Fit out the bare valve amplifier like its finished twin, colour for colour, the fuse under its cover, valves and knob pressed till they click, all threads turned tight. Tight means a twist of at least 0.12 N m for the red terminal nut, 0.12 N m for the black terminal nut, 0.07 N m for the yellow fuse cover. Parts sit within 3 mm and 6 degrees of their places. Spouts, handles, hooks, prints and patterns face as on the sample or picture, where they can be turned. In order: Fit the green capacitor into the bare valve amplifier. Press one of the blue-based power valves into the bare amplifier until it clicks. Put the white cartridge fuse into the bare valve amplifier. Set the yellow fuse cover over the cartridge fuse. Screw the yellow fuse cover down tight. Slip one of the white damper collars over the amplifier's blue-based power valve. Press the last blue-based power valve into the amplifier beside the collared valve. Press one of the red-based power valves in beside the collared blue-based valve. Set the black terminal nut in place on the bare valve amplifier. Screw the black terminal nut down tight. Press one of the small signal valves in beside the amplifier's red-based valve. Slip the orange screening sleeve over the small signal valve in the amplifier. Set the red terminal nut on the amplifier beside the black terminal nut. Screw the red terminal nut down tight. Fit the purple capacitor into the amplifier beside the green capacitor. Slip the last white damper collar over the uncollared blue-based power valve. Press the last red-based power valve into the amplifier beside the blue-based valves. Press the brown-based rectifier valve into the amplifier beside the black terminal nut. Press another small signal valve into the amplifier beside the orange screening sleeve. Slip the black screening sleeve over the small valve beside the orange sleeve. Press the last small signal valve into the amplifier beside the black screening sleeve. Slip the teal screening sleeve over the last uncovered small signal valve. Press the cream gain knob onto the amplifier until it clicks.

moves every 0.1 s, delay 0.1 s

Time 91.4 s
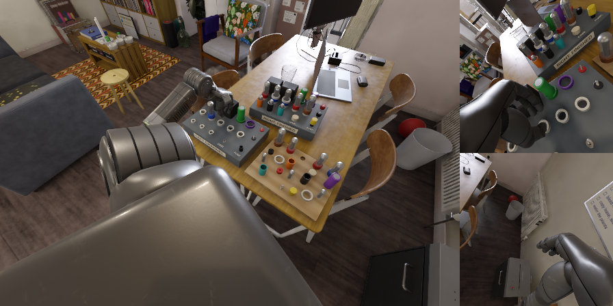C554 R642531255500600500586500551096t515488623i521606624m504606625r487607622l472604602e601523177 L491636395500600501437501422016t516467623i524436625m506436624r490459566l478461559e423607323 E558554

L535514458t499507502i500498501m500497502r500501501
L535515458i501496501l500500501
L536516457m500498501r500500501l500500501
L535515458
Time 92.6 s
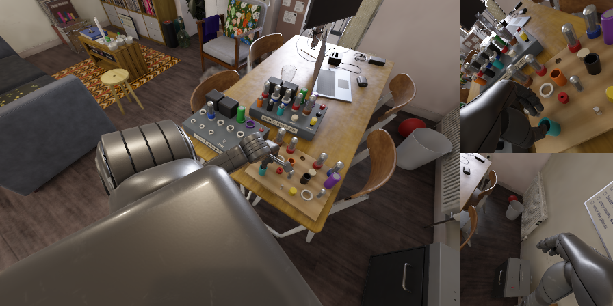C554 R642531255500600500586500551096t515488623i521606624m504606625r487607622l472604602e601523178 L533655344500600500437500422021t515471624i524435625m506435626r490460566l479461560e444628301 E558554

L529513464
L525511470e517506488
L517508478e510502499
L511505487e505500505
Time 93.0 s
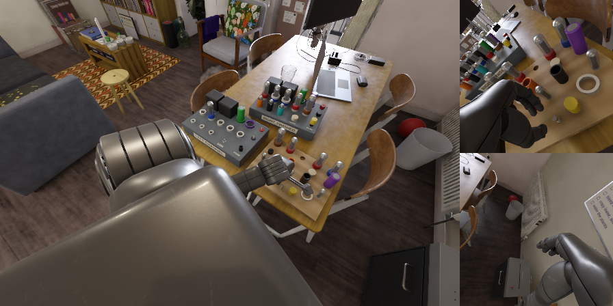C554 R642531255500600500586500551096t515488623i521606624m504606625r487607622l472604602e601523178 L544660330500600500437500422021t515471624i524435625m506435626r490460566l479461560e453632293 E558554

L505502494
hold
hold
hold
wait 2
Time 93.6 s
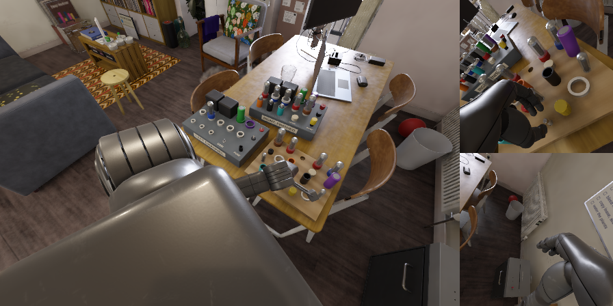C554 R642531255500600500586500551096t515488623i521606624m504606625r487607622l472604602e601523178 L546661327500600500437500422021t515471624i524435625m506435626r490460566l479461560e455632294 E558554

L498500501
hold
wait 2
L499504500
L499509500
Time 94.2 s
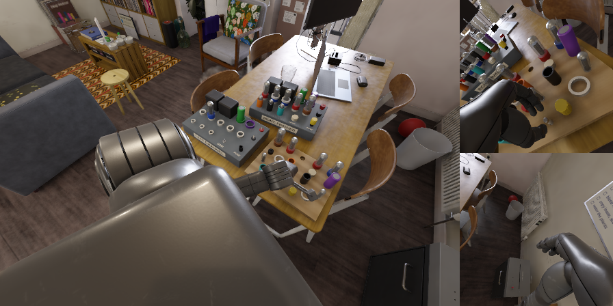C554 R642531255500600500586500551096t515488623i521606624m504606625r487607622l472604602e601523178 L545661327500600500437500423021t515471624i524435625m506435626r490460566l479461560e454632294 E558554

L498513500
L499513500t500497500i500503500m500503500
L499510500t500495500i500505500m500505500
L500506500t500495500i500505500m500506500
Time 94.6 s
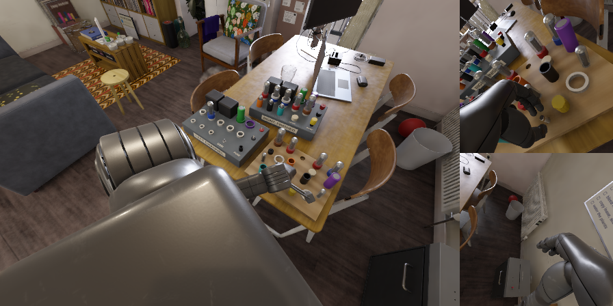C554 R642531255500600500586500551096t515488623i521606624m504606625r487607622l472604602e601523178 L545666327500600500437500423020t515471624i524436625m506436626r490460566l479461560e453632293 E558554

Lt500495500i500505500m500506500
L500501500t500496500i500505500m500506500
L499500500t500496500i500505500m500506500
Lt500496500i500505500m500506500
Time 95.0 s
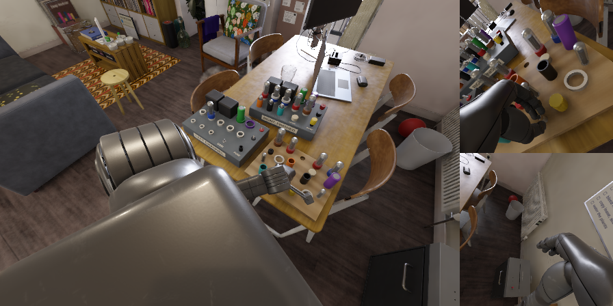C554 R642531255500600500586500551096t515488623i521606624m504606625r487607622l472604602e601523178 L545668327500600500437500423006t515464624i524442626m506444626r490460566l479461560e453632293 E558554

Lt500500499i500506500m500502500
Lt500495498i499502499m500502498
Lt501489497i498503498m500504497r500500498l500500498
L500498500t502486496i498503498m500506497r500500497
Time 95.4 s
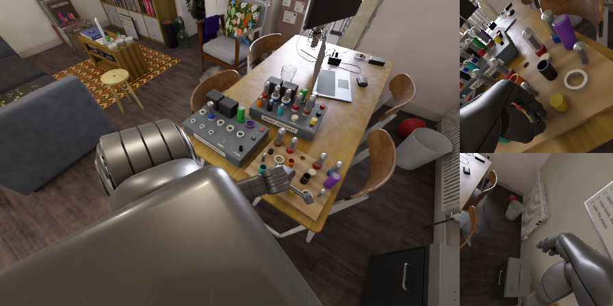C554 R642531255500600500586500551096t515488623i521606624m504606625r487607622l472604602e601523178 L545668327500600500437500423002t515464624i524447626m506447626r490460566l479461560e453632293 E558554

L499490500t501490497i499504498m500504498r500500497l501500497
L498480501i499506498m499505498r500500497
L492470508500501500500r500500497l501499497
L485465516500502500500r500500497
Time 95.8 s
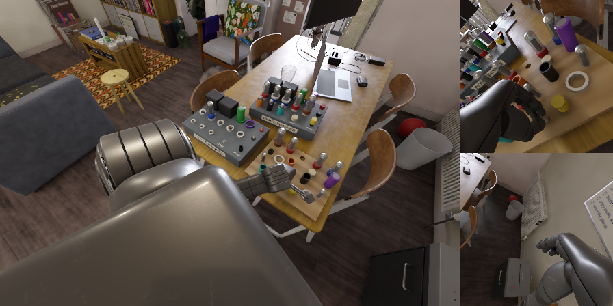C554 R642531255500600500586500551096t515488623i521606624m504606625r487607622l472604602e601523178 L545664327500600500437500422000t516461624i524445626m507447625r490460563l479461557e453632293 E558554

L475466525500503500500
L469472530499504500500r500499497l500500498
L465479534499505500500
L463483536500505500500e464481526
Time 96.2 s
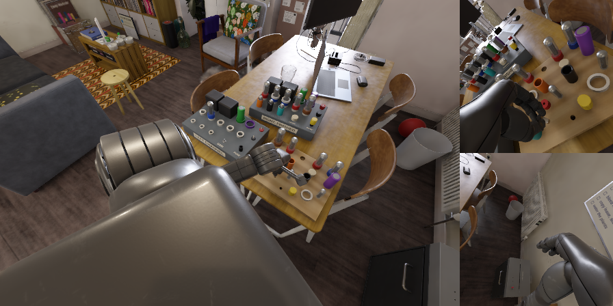C554 R642531255500600500586500551096t515488623i521606624m504606625r487607622l472604602e601523178 L536652336500600500434500425000t515461624i524445626m506447625r490460560l479460554e447629301 E558554

L462486537500504500500t500491497r500499498l500499498e462478524
L462488536500504500500e464476520
L463489536500504500500e467476515
L464490535501504500500r499499499l500499499
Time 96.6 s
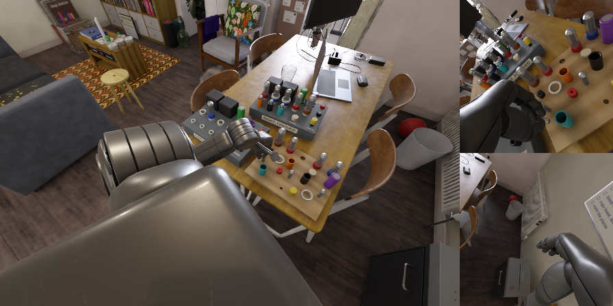C554 R642531255500600500586500551096t515488623i521606624m504606625r487607622l472604602e601523178 L522646351500600499429500429000t515461624i524445626m506447625r490459557l479459552e433620311 E558554

L468493532501504500500t500489496i498507497m500505497
L473497527500504501500t500488496i498508497m500506497r499499499
L480501519t501487496
L487504512500501500500
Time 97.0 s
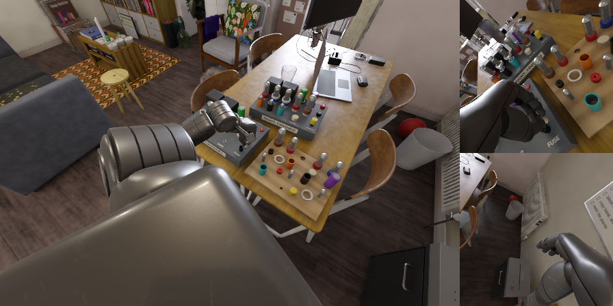C554 R642530255500600500586500551096t515488623i521606624m504606625r487607622l472604602e601523178 L509643364500600500425500434000t515461624i524446625m506448625r490458556l478458551e422612315 E558554

L494505505t500491497i499505498m500504498r500499500
L498503502t500492497i499506498
L500501500
hold
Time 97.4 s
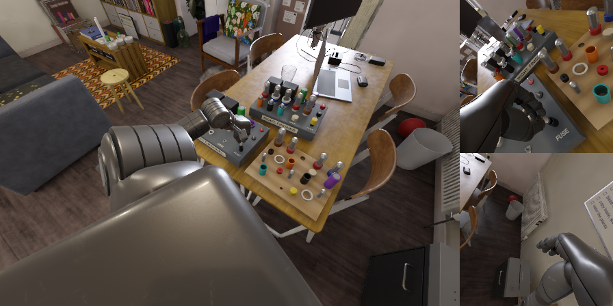C554 R642531255500600500586500551096t515488623i521606624m504606625r487607622l472604602e601523178 L506645368500600500424500434000t515462624i524446626m507447625r490457556l478458551e420610315 E558554

hold
hold
Lt501490497m499505498
hold
L501499498
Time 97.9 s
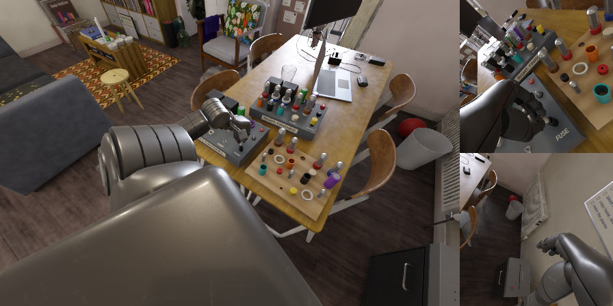C554 R642531255500600500586500551096t515488623i521606624m504606625r487607622l472604602e601523178 L506645368500600500425500434000t515462624i524446626m506447625r490457556l478458551e420610315 E558554

hold
Lt501491497m500504498
hold
hold
L501501500502501500500
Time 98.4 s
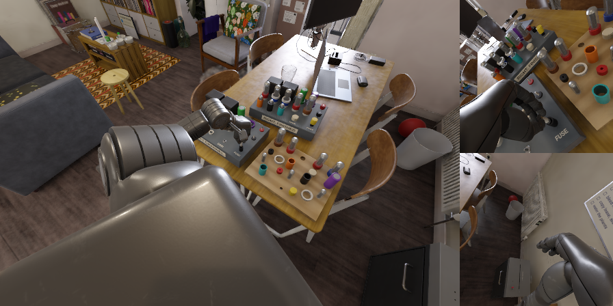C554 R642531255500600500586500551096t515488623i521606624m504606625r487607622l472604602e601523178 L506645368500600500425500434000t515461624i524446626m506447626r490457556l478458551e420610315 E558554

L501504500503501499500
L501506500
L500507499
L500507499
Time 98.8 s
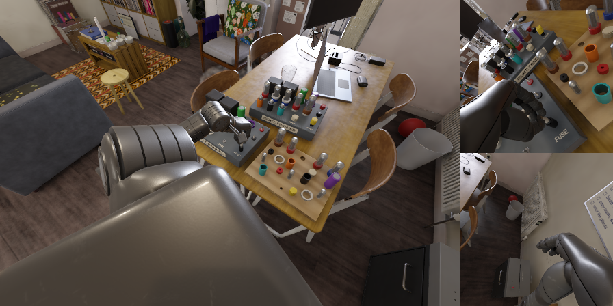C554 R642531255500600500586500551096t515488623i521606624m504606625r487607622l472604602e601523178 L506647368501600502424502435000t515461624i524446626m506447626r490457556l478458551e420611313 E558554

L500509499
L500509500
L500510500
L501508500
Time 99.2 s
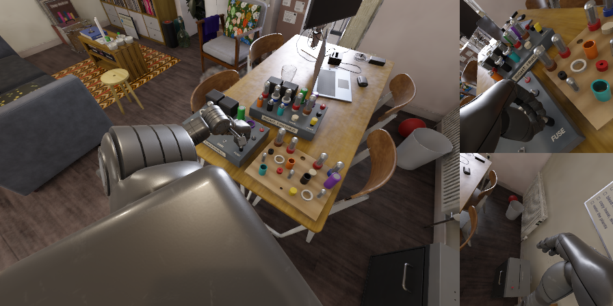C554 R642531255500600500586500551096t515488623i521606624m504606625r487607622l472604602e601523178 L506651368501600502424502435000t515461624i524446626m506447626r490457556l478458551e420612312 E558554

L501506499t501493498i498504498m500503498
Lt500498499i499501499m500501499
Lt500501500i500499500m500499500
Lt500501500m500499500
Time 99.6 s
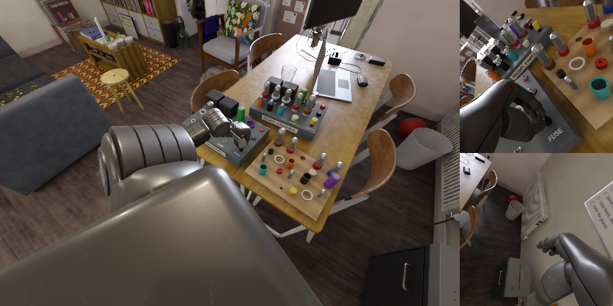C554 R642531255500600500586500551096t515488623i521606624m504606625r487607622l472604602e601523178 L506653368501600502424502435002t515462624i524445625m506447625r490457556l478458551e421613311 E558554

Lt500502500i500498500m500498500
L500499500t500502500i500498500m500497500
Lt500505500i500494500m500492500r500501501l500501501
Lt500506500i500491500m500489500r500500503
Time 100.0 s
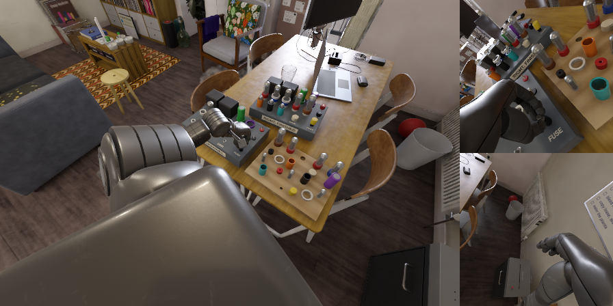C554 R642531255500600500586500551096t515488623i521606624m504606625r487607622l472604602e601523178 L506653368501600502424502435006t515465624i524442626m506444625r490457556l478458551e421613311 E558554

Lm500491500r500501505l501502505
Li500497500m500497500r500503505l501501503
Li500501500m500501500r500502505l501501506
Lr500501505
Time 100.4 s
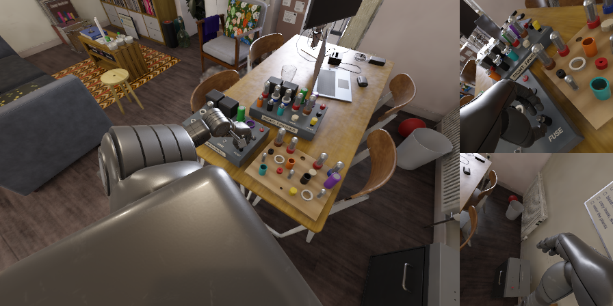C554 R642531255500600500586500551096t515488623i521606624m504606625r487607622l472604602e601523178 L506653368501600502424502435020t515470624i524435626m506435625r490459561l479460555e421613311 E558554

Ll500501504
hold
hold
L502490497
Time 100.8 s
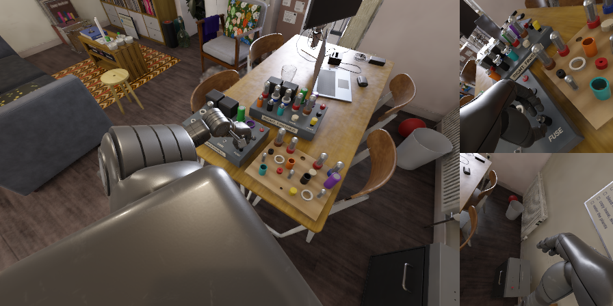C554 R642531255500600500586500551096t515488623i521606624m504606625r487607622l472604602e601523178 L506653368501600502424502435019t515470624i524436626m506436625r490460566l478461559e421613311 E558554

L506483494t500503500i499497500m500497500
L519485483t500509500i499492500m500491500
L532494471i500491500
L541501463
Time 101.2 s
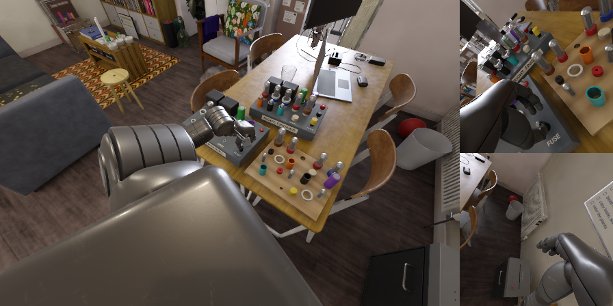C554 R642530255500600500586500551096t515488623i521606624m504606625r487607622l472604602e601523178 L511648363501600502424502435030t515476624i523431626m506430625r490460566l478461560e422613312 E558554

L543505462499500500500
L543507461
L543508462499500501500
L542508462
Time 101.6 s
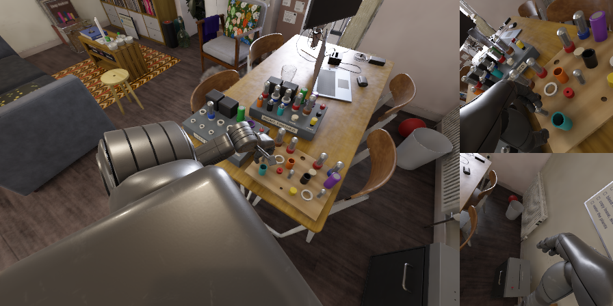C554 R642531255500600500586500551096t515488623i521606624m504606625r487607622l472604602e601523178 L528651348501600501424502435037t515479624i524427626m506427625r490460566l478461560e435622309 E558554

L541509463
L541510463499500500500
L540511463
L535511468
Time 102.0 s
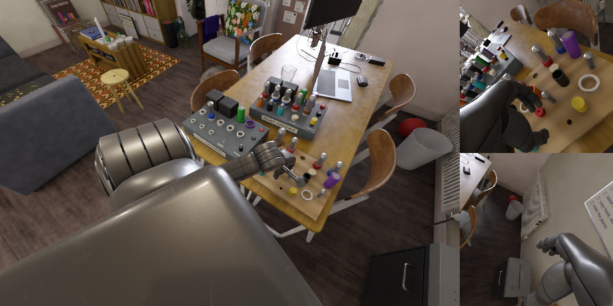C554 R642531255500600500586500551096t515488623i521606624m504606625r487607622l472604602e601523178 L544655332500600500424500435037t515479624i524427626m506427625r490460566l478461560e450629302 E558554

L528511474
L519510483
L511510489e506501499
L504506495e501499504
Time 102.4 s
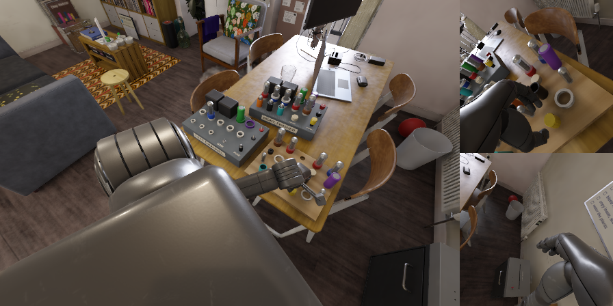C554 R642531255500600500586500551096t515488623i521606624m504606625r487607622l472604602e601523178 L555659323500600500424500435037t515479624i524427626m506427625r490460566l478461560e460632296 E558554

hold
hold
hold
hold
hold
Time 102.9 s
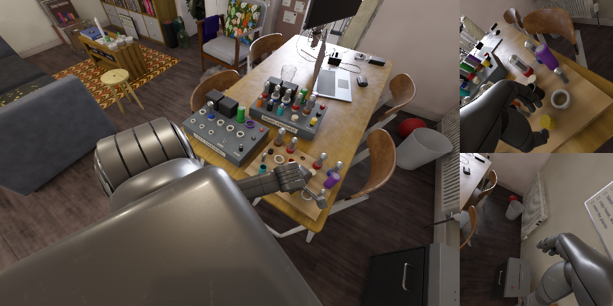C554 R642531255500600500586500551096t515488623i521606624m504606625r487607622l472604602e601523178 L555661322500600500424500435037t515479624i524427626m506427625r490460566l478461560e461632297 E558554

L499499501
L498500502
hold
hold
hold
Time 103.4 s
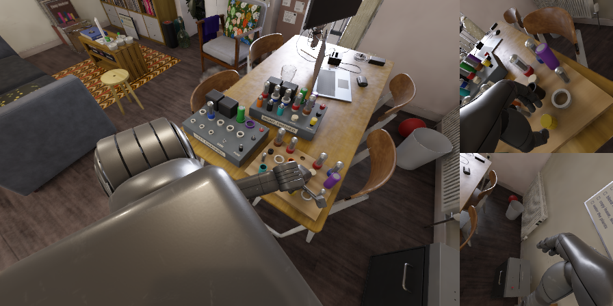C554 R642531255500600500586500551096t515488623i521606624m504606625r487607622l472604602e601523178 L555661322500600500424500435037t515479624i524427626m506427625r490460566l478461560e460632297 E558554

L499505499
L499511499
L499515499499500500500
L499515500t500497500i500503500m500503500
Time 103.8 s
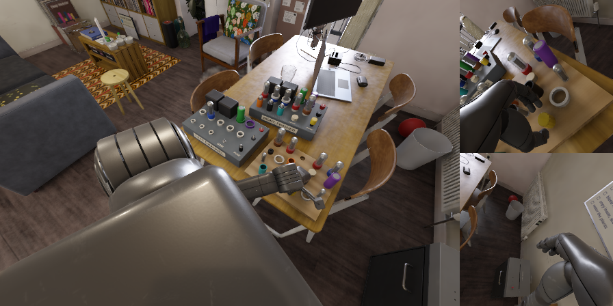C554 R642531255500600500586500551096t515488623i521606624m504606625r487607622l472604602e601523178 L555664322500600500424500435037t515479624i524427626m506427625r490460566l478461560e460632297 E558554

L499512500t500491500i500509500m500508500
L499508500t500496500i500505500m500503500
Lt501494499i499503499m500503499r500500499l501500499
Lt500499500i500503500m500502500r500500501l501500500
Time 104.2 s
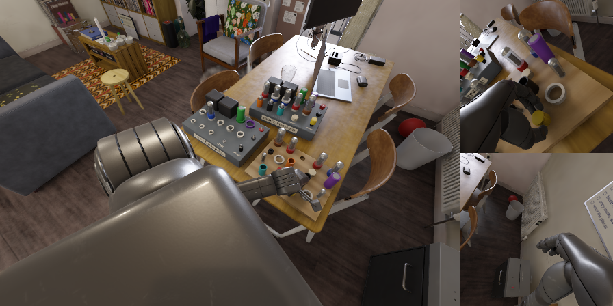C554 R642531255500600500586500551096t515488623i521606624m504606625r487607622l472604602e601523178 L555669322500600499424499435025t515473624i524433626m506432625r490460566l478461560e459632296 E558554

L500500500t500497500i500505500m500505500
Lt500503500r500500501
Lt501500500i500501500m500501500
L499498500t501491498i499503499m500502499r500500498l500500499
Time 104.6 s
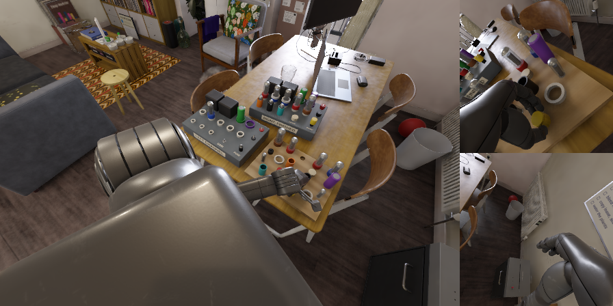C554 R642531255500600500586500551096t515488623i521606624m504606625r487607622l472604602e601523178 L555669322500600500424500435023t515474624i524436626m506436625r490460566l479461560e459632296 E558554

L497489502500499500500t501482496i499506498m500505498r500500497l500500497
L494479505500498500500t501479494i499509497m500509496r500500497l501500497
L485470514500494500500t501482494i499510497r500500497
L475467523500490500500t501482494i498511497m499510496r500500497l501499497
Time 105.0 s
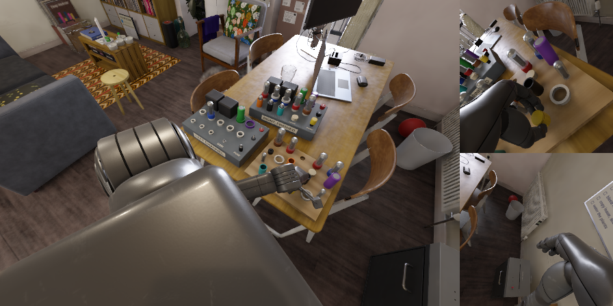C554 R642531255500600500586500551096t515488623i521606624m504606625r487607622l472604602e601523178 L554664323500600499425500433019t515470624i524436625m506436625r490460563l479461557e459632296 E558554

L465470531500486500500r500500497
L460475534500485500500r500500497l500500498
L458480537500484500500r500499497l500500498
L458484537500483500500e482495507
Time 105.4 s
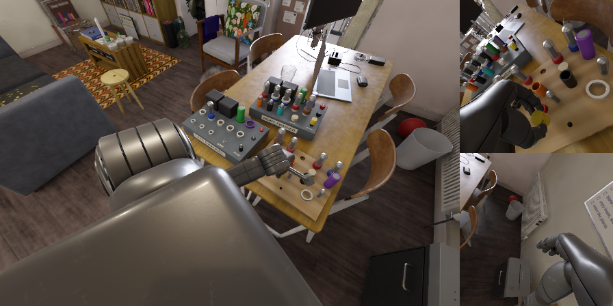C554 R642531255500600500586500551096t515488623i521606624m504606625r487607622l472604602e601523178 L540652336500600499439500420019t515470624i524437626m505436625r490460560l479461554e454631298 E558554

L458486537500483501500e483495508
L458486538500483501500r500499498l500499499
L458487538500483500500
L458488538501483500500
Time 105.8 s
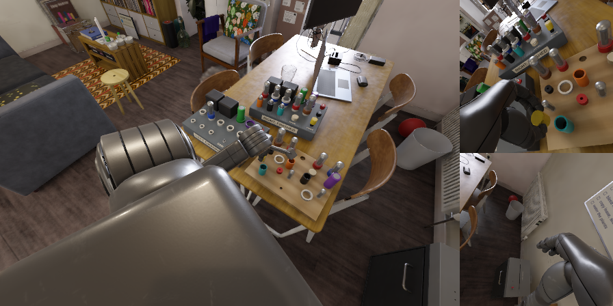C554 R642531255500600500586500551096t515488623i521606624m504606625r487607622l472604602e601523178 L523646352500600499460499408019t515470624i524437626m505436625r490459557l479460552e447629301 E558554

L462491534501485501500r499499499l500499499
L467494530500487501500
L476500521500490501500
L483503514500493500500
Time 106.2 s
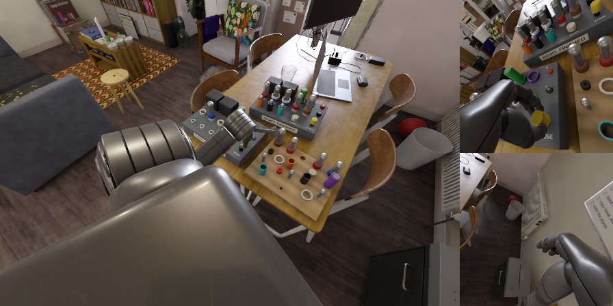C554 R642530255500600500586500551096t515488623i521606624m504606625r487607622l472604602e601523178 L509644365500600499479499402019t515470624i524437626m505436625r490458556l478459551e443627303 E558554

L492504507
L497503502501499500500
L500502499
hold
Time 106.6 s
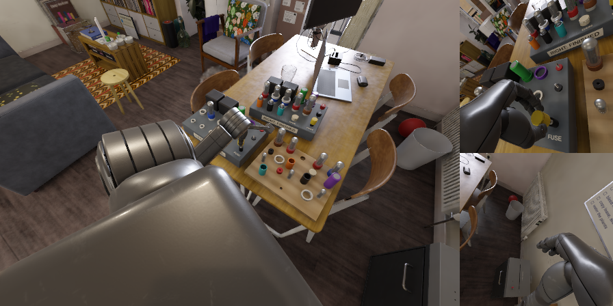C554 R642531255500600500586500551096t515488623i521606624m504606625r487607622l472604602e601523178 L506645368500600500484500401019t515470624i524437626m505437625r490458556l478459551e442627302 E558554

hold
Lt500482494r500499499
hold
hold
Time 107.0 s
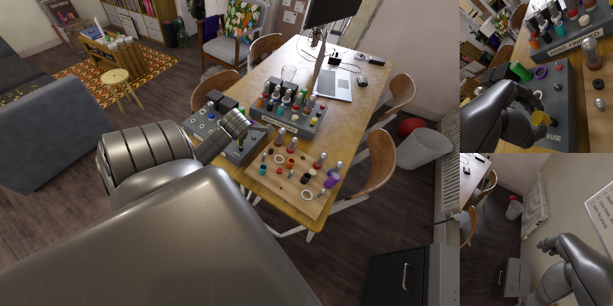C554 R642531255500600500586500551096t515488623i521606624m504606625r487607622l472604602e601523178 L506645368500600500484500401019t515470624i524437626m505436625r490457556l478459551e442627302 E558554

hold
hold
L501499499
hold
hold
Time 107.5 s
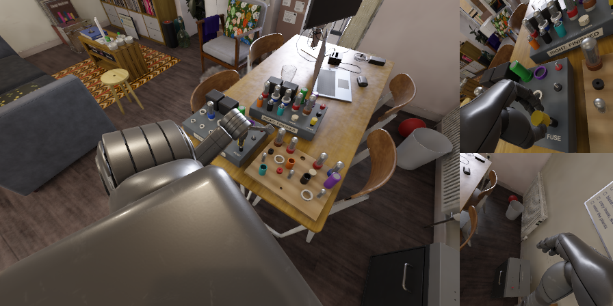C554 R642531255500600500586500551096t515488623i521606624m504606625r487607622l472604602e601523178 L506645368500600500484500401019t515470624i524437626m505436625r490457556l478459551e442627302 E558554

hold
L500502501500500499500
L500504501500500497500
L500506501
L500506500
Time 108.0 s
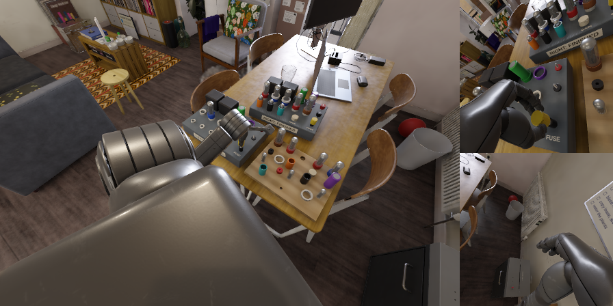C554 R642531255500600500586500551096t515488623i521606624m504606625r487607622l472604602e601523178 L507646368502600500484500401019t515470624i524437626m505436625r490457556l478459551e442627301 E558554

L500506500
L500507500
L500507500e497499498
L500507499e497499499
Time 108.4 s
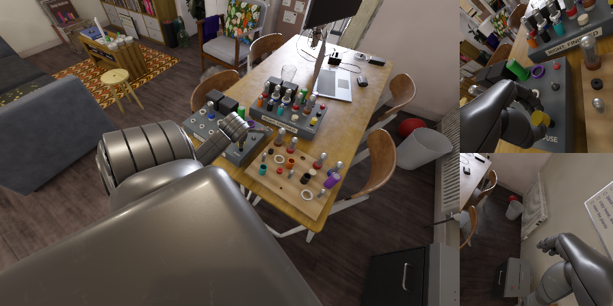C554 R642531255500600500586500551096t515488623i521606624m504606625r487607622l472604602e601523178 L507649368503600500484500401019t515470624i524437626m505436625r490457556l478459551e441628300 E558554

L500505500500500501500
L500504500500503503500
L500502500500522503500
L500502499500544501500
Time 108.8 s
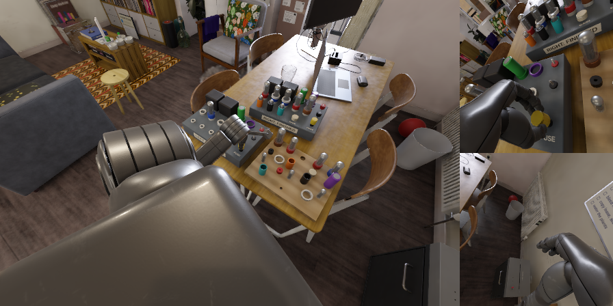C554 R642531255500600500586500551096t515488623i521606624m504606625r487607622l472604602e601523178 L507652368501600500482500402019t515471624i524437625m505437625r490457556l478459551e441627300 E558554

L499502499500557500500
L498501499499556499500
L499501499499535499500
L499501499500514499500
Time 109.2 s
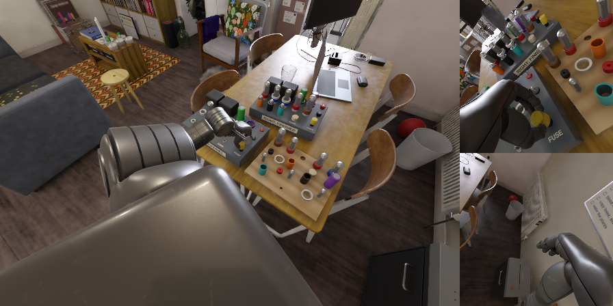C554 R642530255500600500586500551096t515488623i521606624m504606625r487607622l472604602e601523178 L507652368500600500425500434018t514470624i524437625m505437625r490457556l478459551e422613313 E558554

L500501499500503500500
hold
hold
Lt500490498i499505499m500504499
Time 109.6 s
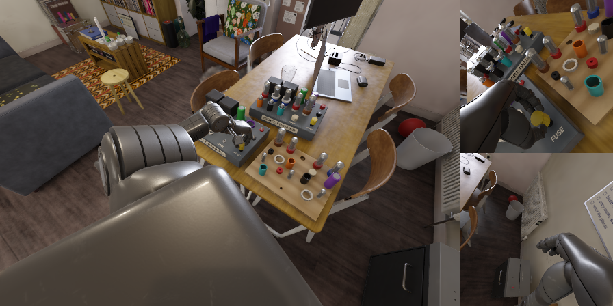C554 R642531255500600500586500551096t515488623i521606624m504606625r487607622l472604602e601523178 L507652368500600500417500444019t514471624i524437625m505437625r490457556l478459551e419609316 E558554

Lt501500500i500501500m500501500
Lt500501500i500499500m500499500
Lt500501500i500498500m500498500
Lt500501500i500498500m500498500
Lt500502500i500497500m500497500
Lt500506500i500493500m500494500r500501504l500500502
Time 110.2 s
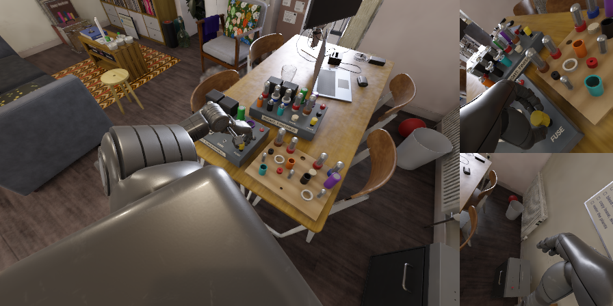C554 R642530255500600500586500551096t515488623i521606624m504606625r487607622l472604602e601523178 L507652368500600500417500444023t515473624i524435626m505434625r490457556l478459551e419609316 E558554

Lt500504500i500494500l500501503
Lm501497500r500502507l501502506
hold
L502497501t501501500r500499503l500500503
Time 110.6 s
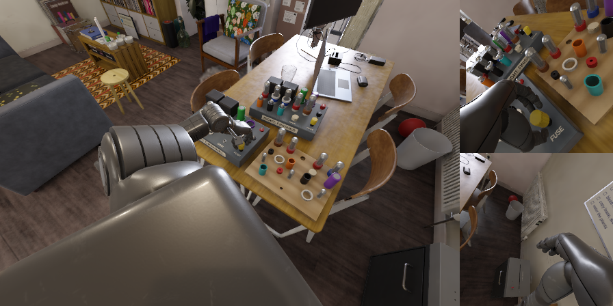C554 R642530255500600500586500551096t515488623i521606624m504606625r487607622l472604602e601523178 L507652368500600500417500444034t514477624i524428626m506429625r490459560l478460555e419609316 E558554

L505494504r500500502l500500502
L505494509r500500502
L502496514
L503498517t499499500r500501501l501500501
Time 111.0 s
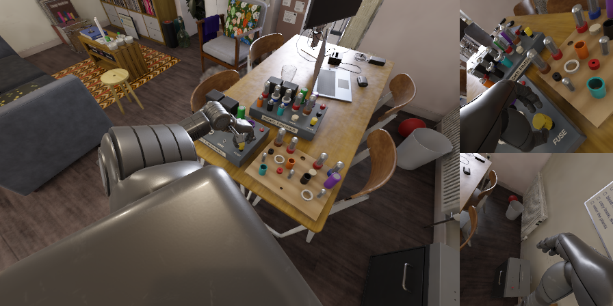C554 R642530255500600500586500551096t515488623i521606624m504606625r487607622l472604602e601523178 L508651370500600500417500444036t516479624i524428626m506429625r490459565l478460558e421609318 E558554

L509499517t499496500r500501501
L517499510t500495500
L521499500t502494500
L519499489
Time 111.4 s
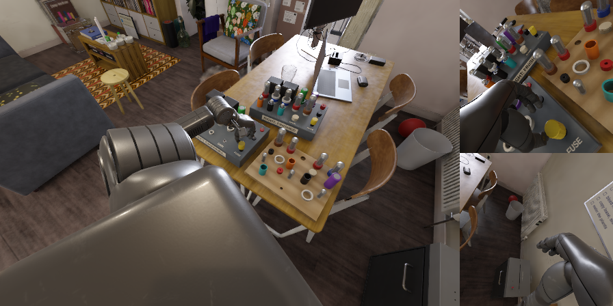C554 R642530255500600500586500551096t515488623i521606624m504606625r487607622l472604602e601523177 L511651376500600500417500444037t512480624i524428626m506429625r490460566l479461559e425608322 E558554

L511499480t506498500
L499500477
L488501481t504504500
L481501489t501507501
